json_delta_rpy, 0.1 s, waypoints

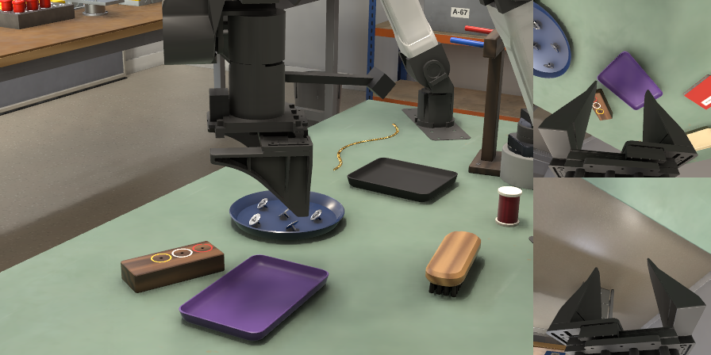R 398 -294 119, -1 2 -100, 5 100 2, 75. L 397 295 111, 1 -1 -100, 4 100 -1, 75. Camera 535 1170 448, -11 -93 -34, -99 12 -1

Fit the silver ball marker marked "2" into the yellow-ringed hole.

{"left": {"position": {"x": -0.2, "y": -3.7, "z": 0.0}, "grip": 0.39}}
